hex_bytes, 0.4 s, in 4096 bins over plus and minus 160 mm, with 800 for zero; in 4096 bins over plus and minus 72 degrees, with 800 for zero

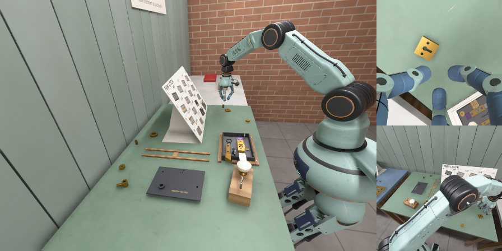R 233 422 1108, 0 100 -1, -99 0 -15, 24, tips 0 -20 147, 17 10 147, -17 10 147. Base. Camera 524, -3 49 87, 100 6 0

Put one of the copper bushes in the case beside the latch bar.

53474E9357FD80988FD58800800800800800800800800800800800800
